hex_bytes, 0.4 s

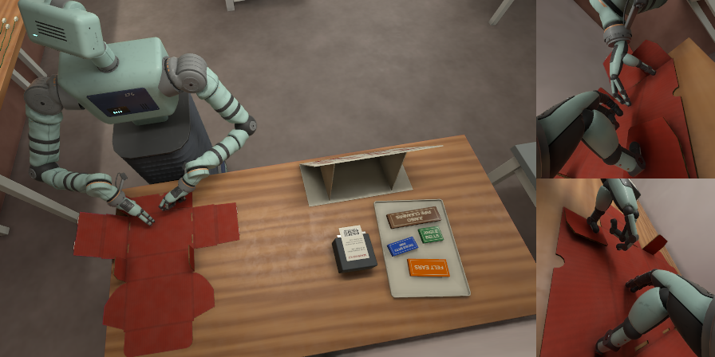R -532 1040 347, 0 100 -2, 80 -1 -60, 81, tips 13 -10 103, 18 89 104, 3 90 104. L -416 1033 379, -26 94 -23, 71 35 62, 31, tips 12 -9 91, 13 -69 92, 5 -37 62. Base. Camera 1053, -4 90 43, 100 4 0

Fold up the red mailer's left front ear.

8057FA7FC8008008000008008008008008008008008008008118168687A97D17CB9A681080D7F7800800800800800800800800800
